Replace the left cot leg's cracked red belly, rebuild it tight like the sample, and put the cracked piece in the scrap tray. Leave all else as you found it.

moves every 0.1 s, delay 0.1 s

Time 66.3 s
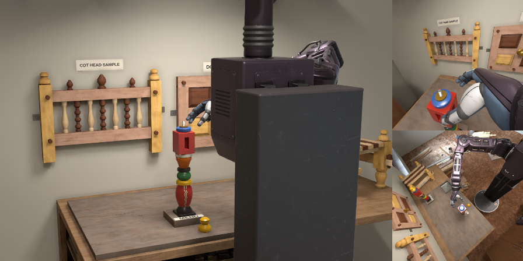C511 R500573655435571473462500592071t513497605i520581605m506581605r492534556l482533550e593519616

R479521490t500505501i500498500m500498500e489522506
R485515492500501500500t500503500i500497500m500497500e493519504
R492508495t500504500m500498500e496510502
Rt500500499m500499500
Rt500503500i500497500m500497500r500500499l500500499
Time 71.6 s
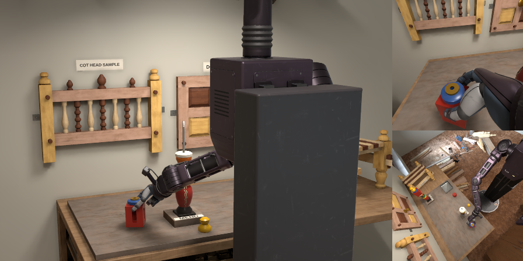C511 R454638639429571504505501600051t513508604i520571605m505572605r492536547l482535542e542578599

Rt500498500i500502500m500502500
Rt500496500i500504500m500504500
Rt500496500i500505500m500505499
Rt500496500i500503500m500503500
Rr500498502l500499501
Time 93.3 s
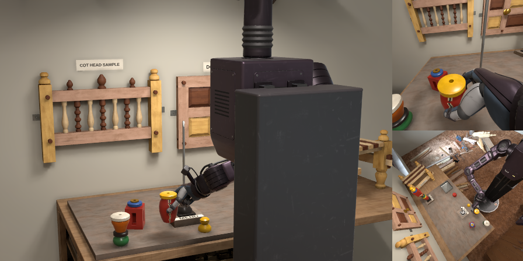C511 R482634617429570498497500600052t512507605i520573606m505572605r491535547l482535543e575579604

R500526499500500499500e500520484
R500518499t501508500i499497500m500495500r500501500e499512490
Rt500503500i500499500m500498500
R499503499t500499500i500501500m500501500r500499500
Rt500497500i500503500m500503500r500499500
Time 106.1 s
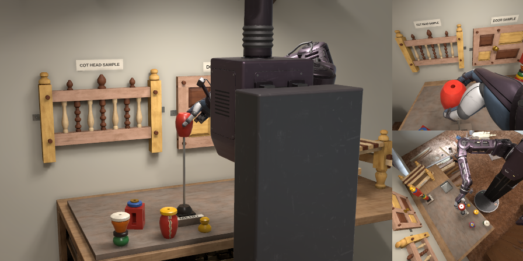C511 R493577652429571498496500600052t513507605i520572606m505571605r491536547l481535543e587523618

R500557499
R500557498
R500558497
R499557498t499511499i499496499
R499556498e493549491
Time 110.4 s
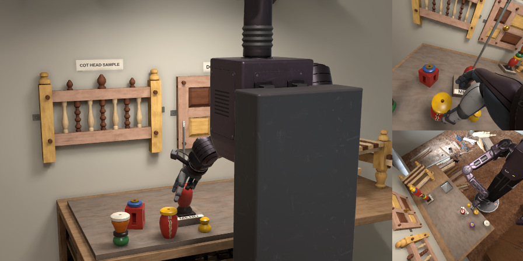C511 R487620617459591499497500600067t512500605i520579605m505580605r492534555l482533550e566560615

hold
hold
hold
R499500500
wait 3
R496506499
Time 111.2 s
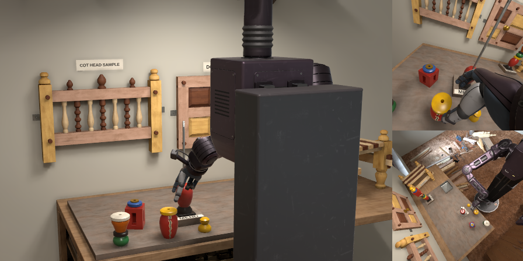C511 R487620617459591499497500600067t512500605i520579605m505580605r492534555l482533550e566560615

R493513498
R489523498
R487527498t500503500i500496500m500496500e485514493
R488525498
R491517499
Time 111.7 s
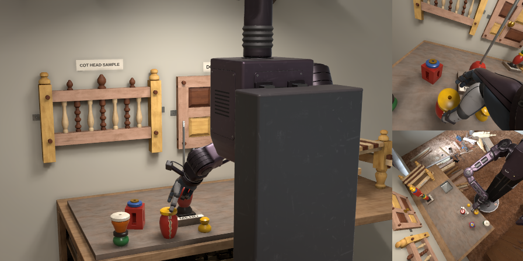C511 R483630617459591499497500600062t513502605i520576605m505577605r492534555l482533550e561565613

R496509499t500500499
R499503499t500505500i500497500m500497500r500500499l500500499
Rt500501500i500499500m500498500r500500499l500500499
Rt500506500i500496500m500495500r500500499l500500499
Rt500509500i500490500m500490500r500500501l500500501
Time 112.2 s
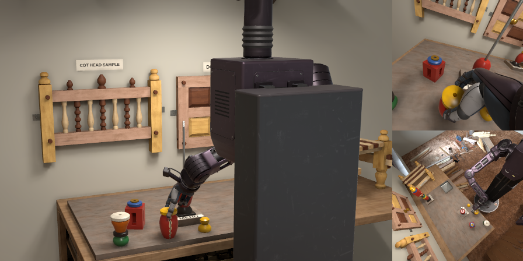C511 R482633617459591499497500600055t513505605i520573605m505573605r492534555l482533549e560567612

Rt500510500i500490500m500490500
Rt500502500i500499500m500499500
Rt501507499i499500499m500500499r500500498l501500498
Rt501509499i499499500m500499499
Rt500510499i499495500m500495499r500500497
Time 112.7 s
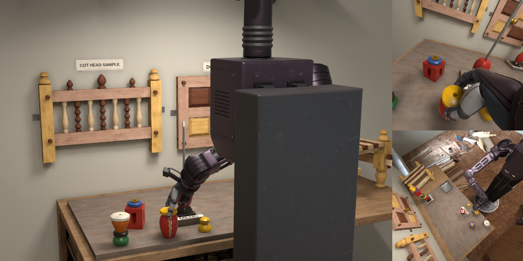C511 R482633617459591499497500600047t513510604i520570605m505570605r492534554l482533549e560567612

Ri500493500m500493499l501500498
Rr500500498
Rm500494499r500500498l500500498
Rm500495499r500500498l500500498
hold
R499496499r500500498l500500498
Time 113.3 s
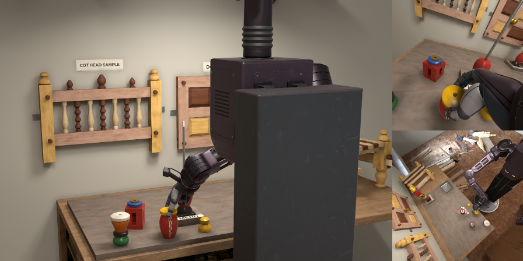C511 R482633617459591499497500600046t513509604i520568606m505568605r492534550l482533546e560567612

R499489499
R499479499
R500468499r500501498l500501499e503482508
R499458501e503475511
R498450506e503467513
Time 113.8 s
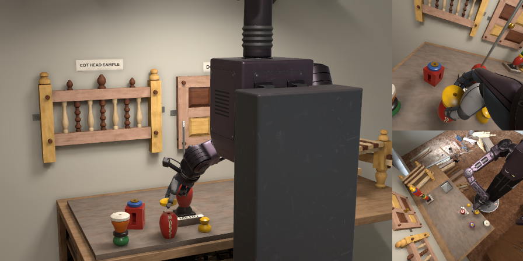C511 R482621617459591499497500600046t513509604i520568606m505568605r492534548l482534544e561560615

R498447510e500456514
R497445516r499501499l500501499e497441514
R497446519e498434511
R497446520e501441507
R498446521e507454502
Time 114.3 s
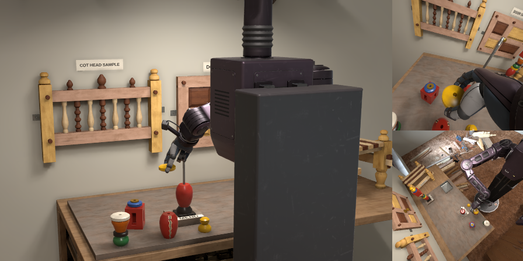C511 R481595625459591499497500600046t513509604i520568606m505568605r491535547l482535543e561534620

R500447523e512464500
R504450526e516469499
R510453529e520474498
R514457531e523477497
R519463533e525483497
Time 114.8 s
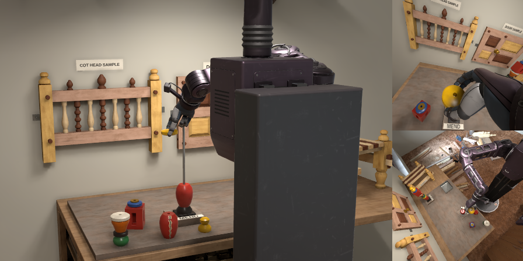C511 R484571639459591499497500600046t513509604i520568606m505568605r491535547l482535543e569519620

R520471531e522489497
R518478526e520492497
R514487519
R509496513
R505504507
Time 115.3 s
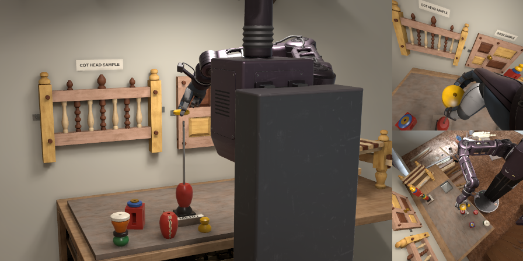C511 R492562651459591498497500600046t513509604i520568606m505568605r491535547l482535543e578516618

R502510503
R500511500
hold
R499502498
hold
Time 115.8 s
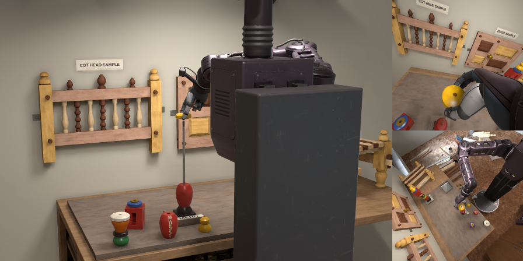C511 R493565653459591499497500600046t513509604i520568606m505568605r491535547l482535543e578518619

hold
R500503498
R500507497
R500510497
R499509498
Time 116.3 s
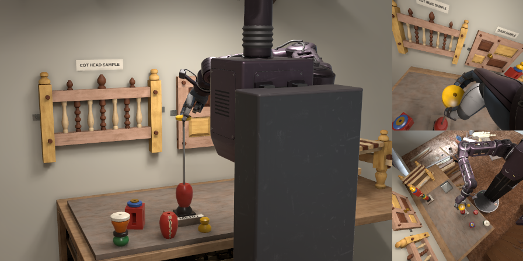C511 R493568652459591499497500600046t513509604i520568606m505568605r491535547l482535543e578519619

R499505499
hold
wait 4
R500499497
hold
hold
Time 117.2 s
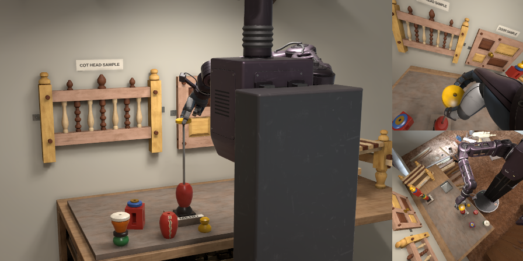C511 R493569652459591499497500600046t513509604i520568606m505568605r491535547l482535543e578520619

hold
R499506499
R499515499
R499527498
R499536498
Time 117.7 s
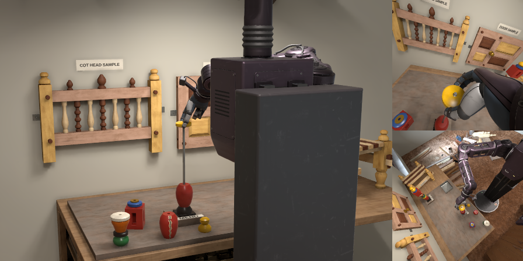C511 R493575652459591499497500600046t513509604i520568606m505568605r491535547l482535543e578523620

R500545498
R500550499
R500552499e495530500
R499552498e493530499
R499551498e492529498
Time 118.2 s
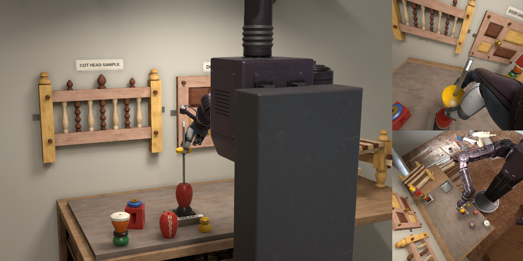C511 R493599652459591498497500600046t513509604i520568606m505568605r491535547l482535543e575538620

R499549498e492529497
R500541498
R500532498
R500523498t502510499i499495499r500501500
R500515498t501507500i499496500m500497500
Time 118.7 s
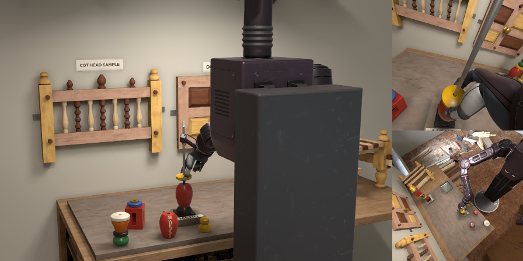C511 R493618652459591499497500600046t513509604i520568605m505568605r491535547l482535543e572549619

R499508498t500502500i500499500m500499500
Rt499499500i500501500m500501500r500499500
Rt499497500i500503500m500503500
Rt500495500i500505500m500505500
R500499499t500495500i500505500m500505500r500499503l500499503
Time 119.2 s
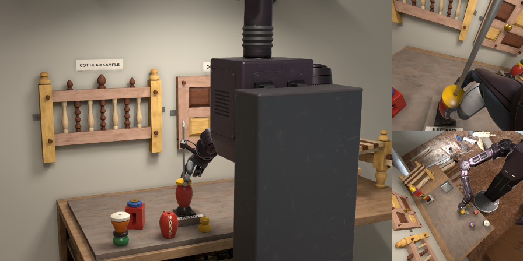C511 R493620652459591499497500600053t512506605i520572605m505572605r491535547l482535543e572551618

R500499499i500503500
Rr500499506l501498505
Rl500500503
Rr500500502l500500502
Rr500500502l500500501
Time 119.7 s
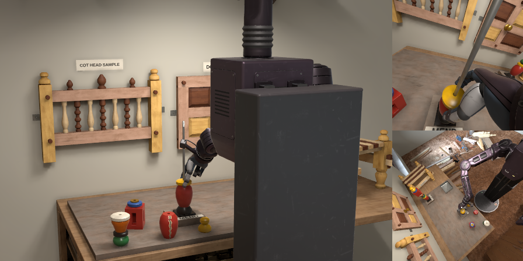C511 R493620652459591499497500600060t512503605i520575605m505575605r492533554l482533548e572551618

Rl500500501
Rr500500502
Rl501500501
R502495499t500497500i500503500m500503500
R505487499
R509479496l500499501e512484503
R514475492
R515479483
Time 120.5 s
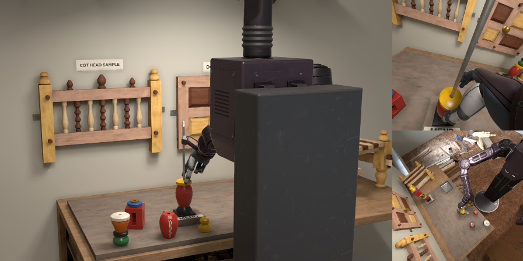C511 R495615651459591499497500600065t512500605i520578606m505578605r492534555l482533550e576546619

R515490472
R510503462500500501500
R504513456500500502500e507514496
R493518452500501505500t500503500i500499500m500499500
R481520451500502509500t500508501i499497501m500496500r500501498l500501498
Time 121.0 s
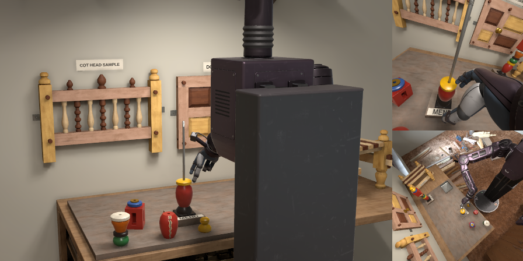C511 R501614636457590499497500600065t512500605i520578606m505578605r492533555l482532550e582550617

R471520453500503511500t500502500i500499500m500499500r500501500l500501500
R465519456500503512500t500498500r500500501l500500501e472537489
R461518458500503512500e467535487
R458517460500502512500e467540481
R459517463500502512500e474548471
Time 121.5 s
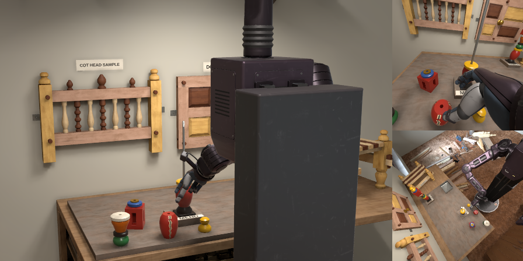C511 R485623614441581502502500600062t512502605i520577606m505577605r492534556l482533550e568569611

R462516466500502511500e480552463
R468513472500502508500e484545463
R476509480501502506500e489533469
R486506488e494519480
Re498509490
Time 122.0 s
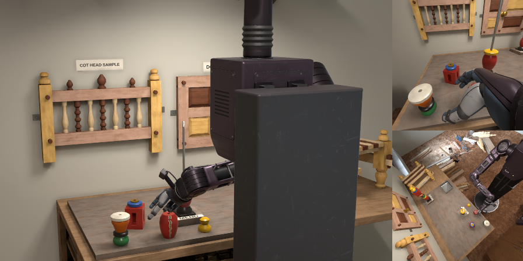C511 R469629601430571504506500600063t512502605i520577606m505577605r492534556l482533550e561588596

hold
hold
hold
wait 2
R499500500
hold
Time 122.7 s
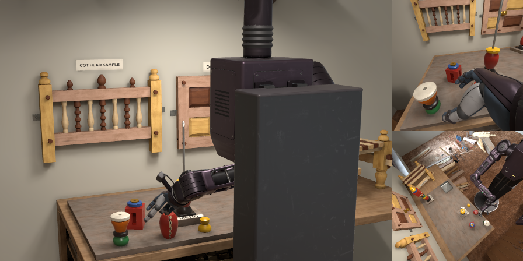C511 R468629600430571504506500600063t512502605i520577606m505577605r492534556l482533550e561588595

hold
hold
R493506500e497506493
R486514500e491511486
R475524500
R468530501
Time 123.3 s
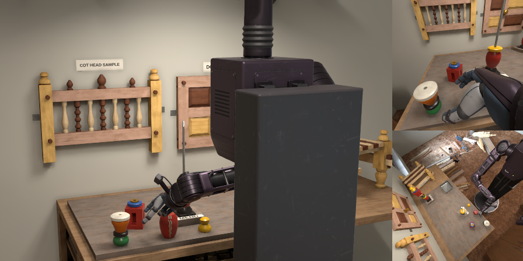C511 R465633601430571504506500600063t512502605i520577606m505577605r492534556l482533550e557592591

R463535501
R465534501t500503500i500496500m500496500
R472527500
R482518500
R491509500t500502500l501500499
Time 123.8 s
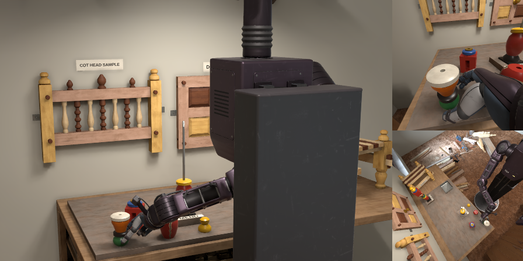C511 R449648602430571504506500600057t513504605i520573606m505573605r492534556l482533550e540593580

Rt500507500i499497500m500496500r500500498l501500498
Rt500501500i500499500m500499500r500500499l501500500
Rt500505500i500497500m500496500r500500499l500500499
Rt500507500i500491500m500490500r500500501l500500501
Rt500510500i500489500m500493500
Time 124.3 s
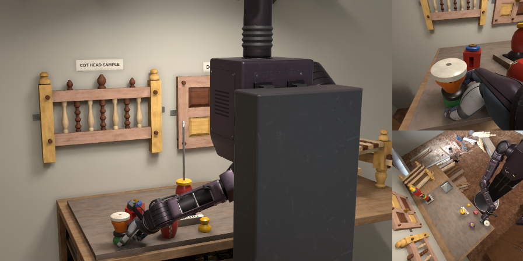C511 R448650602430571504506500600048t513509605i520570606m505569605r492534555l482533549e539593579

Rt500500499i500495500m500495500
Rt501503499i500500499m500499499
Rt501509499i499499499m500497499r500500498l500500498
Rt501512499i499498500m500497499
Ri499496500m500496499r500500497l501500498
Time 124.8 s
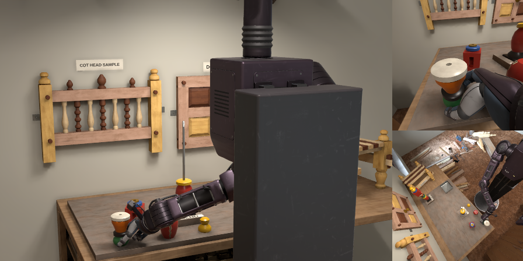C511 R448650602430571504506500600042t513511604i520567605m505565605r492534555l482533549e539593579

Rt500511499i500493500m500494499l501501498
Ri500493499m500493499r500500498
Rr500500498l500500498
hold
R500496499i499495499r500500498l500500498
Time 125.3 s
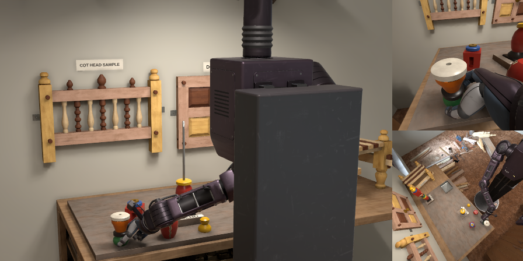C511 R448650602430571504506500600041t512511605i520565605m505564606r492534551l482533546e539593579

R500489499e503496508
R500479500t501512498r500500498l500501498e505494513
R499469500e507493516
R501459501e510492519
R502451502t501511499r500501499l500501499e511489522
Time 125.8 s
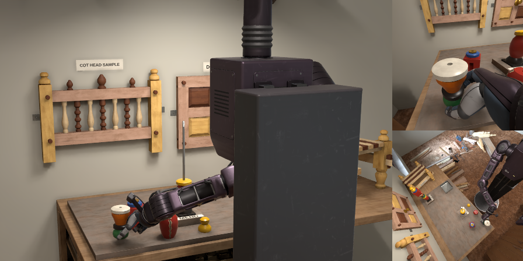C511 R448641602430571504506500600041t512512604i520566605m505565606r492533549l482534544e541591585

R507448507500499500500e513486524
R512450513e517484526
R517452519500499501500e521482528
R520454522500498501500r499501499e523481528
R522454524500498500500e524478528
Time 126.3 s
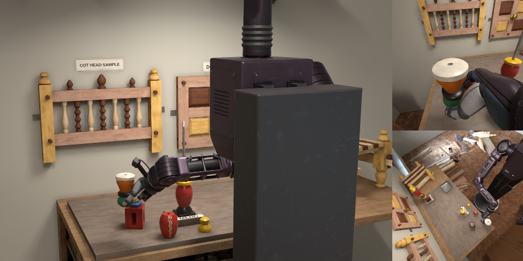C511 R453616608429571503505500600041t512511604i520566605m505564606r492534548l482535543e550583598

R522454525500498500500e524476526
R522454525e524475524
R522454525500498500500e524474522
R523454525e525472521
R524455526500498500500e525471518
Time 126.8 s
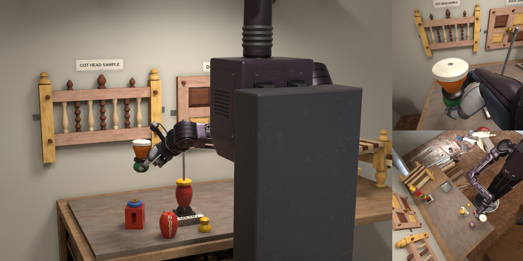C511 R464594621429571501501500600041t512511604i520566605m505564606r491535547l482535543e562570610

R525457527e527471516
R526460528500499500500
R528462530500499500500
R529463532500498500500
R530467533
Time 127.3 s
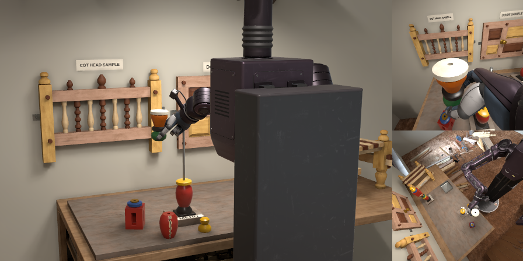C511 R478574635429571499499500600041t512511604i520566605m505564606r491535547l482535543e577557616

R529470532501499500500e530475503
R527474529
R522478523
R516486517500499500500
R510495511
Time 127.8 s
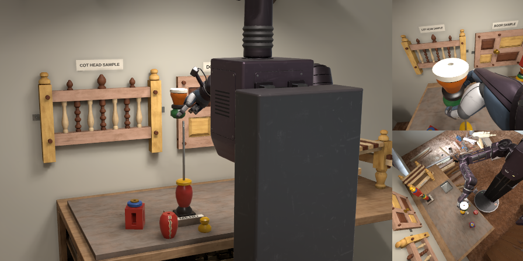C511 R491561650429571498498500600041t512511604i520566605m505564606r491535547l482535543e588548617

R506504506
R503511502
R501511499
hold
R499501498
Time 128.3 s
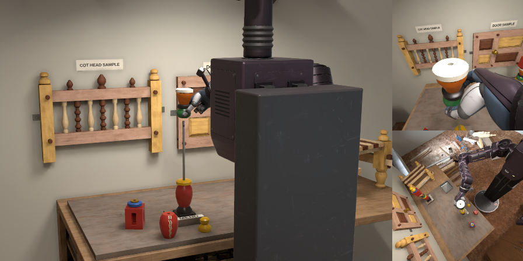C511 R493564653429571498497500600041t512511604i520566605m505564606r491535547l482535543e590549616

hold
hold
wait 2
R499498498
hold
hold
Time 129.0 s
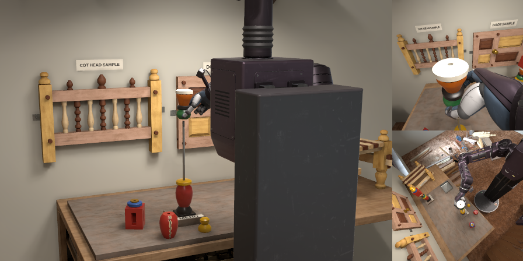C511 R493564653429571498497500600041t512511604i520566605m505564606r491535547l482535543e589549616

hold
R500504498
R500508498
R500510498
R500508499
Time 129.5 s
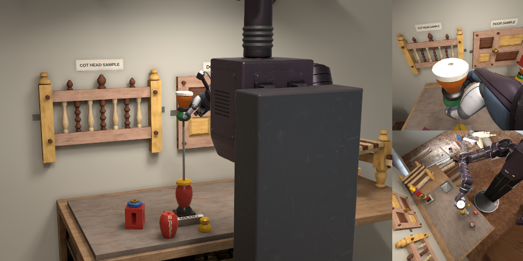C511 R493566652429571498497500600041t512511604i520566605m505564606r491535547l482535543e590551615

R500506499
hold
hold
hold
R499506498
R499515498
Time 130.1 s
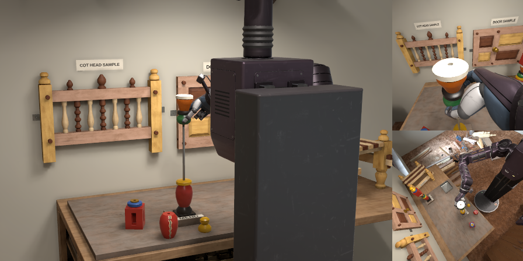C511 R493568653429571498497500600041t512511604i520566605m505564606r491535547l482535543e590552615

R499526498
R500532498e502513495
R500536498
R500537499
R499540498
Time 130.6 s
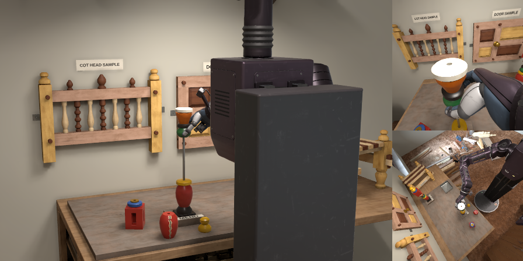C511 R493583652429571498497500600041t512511604i520566605m505564606r491535547l482535543e590559612

R499544498
R499548498e497522490
R500550499e496522490
R500544499e495520490
R500535499e495517491
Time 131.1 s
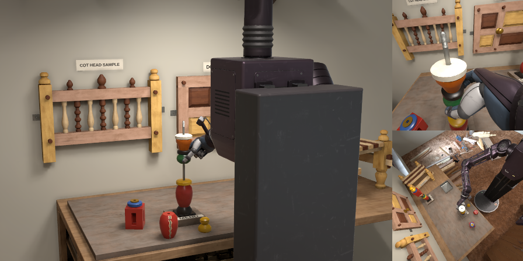C511 R493606652429571497496500600041t512511604i520566605m505564606r491535547l482535543e589570608

R500525498i500495500m500494498r500501500e496512493
R499517498t501509499i500496500m500495498
R500508499t500503500i500499500m500498500
Rt500499500i500501500m500501500r500499500
R500500498t500497500i500503500m500503500
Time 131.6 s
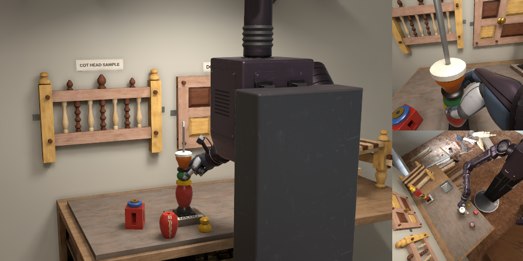C511 R493615652429571498497500600042t512511605i520566605m505565606r491536547l482535543e587574605

Rt500495500i500505500m500505500
Rt500494500i500506500m500508500r500499502l500499503
Rt500497500m500506500r500499505
Rl501498505
Rl500500503
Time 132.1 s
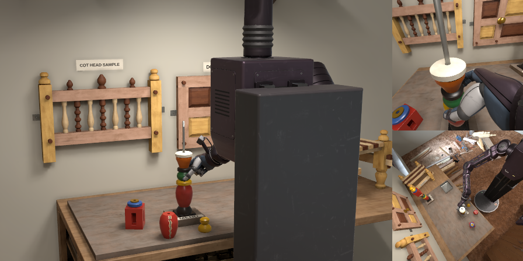C511 R493615652429571498497500600055t512505605i520573605m505573605r491534551l482534546e587574605

Rr500500502l500500502
Rr500500502l500500501
Rl501499502
Rr500500502
hold
R503496499t500497500i500503500m501503500
R509490499
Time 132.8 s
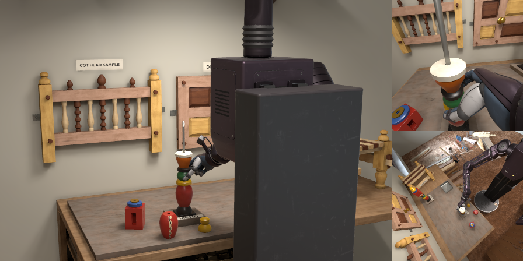C511 R494615652429571498497500600057t512504605i520574605m505574605r492534555l482533550e588574605

R516484497
R523479492m500501500
R525482483
R522490471
R513500463e521503488
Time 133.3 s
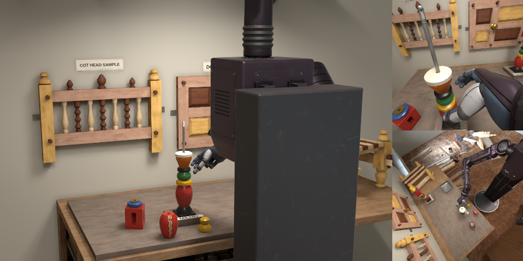C511 R504608646429571498497500600061t512502605i520576605m506576605r492534555l482533550e600570603

R502507460e511510488
R488515462500501500500t500495500i500505500m500505500e496519489
R474521466e480527490
R461525472500502500500e465531491
R453526480500502500500e456531492
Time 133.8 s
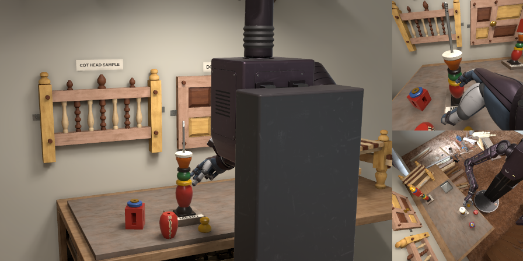C511 R497615629429571499499500600071t512497605i520581605m506581605r492534555l482533550e595580598

R449525491500503500500e449526494
R448523503500503500500
R450517514500503500500
R454513521500503500500
R462508522500503500500
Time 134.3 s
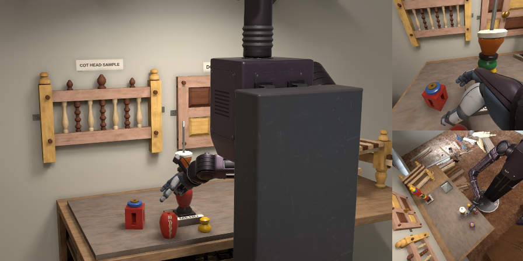C511 R473626632429570502503500600071t512497605i520581605m506581605r492534555l482533550e569588596

R473505519
R484502512e480494504
R494500506500501500500
R499499501
hold
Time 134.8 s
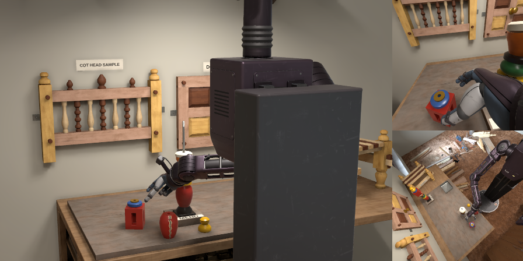C511 R465627638429570504505500600071t512497605i520581605m506581605r492534555l482533550e560587597

hold
R494505500
R488512501500499500500
R479520501500498500500
R475524501t500504500i500496500m500496500
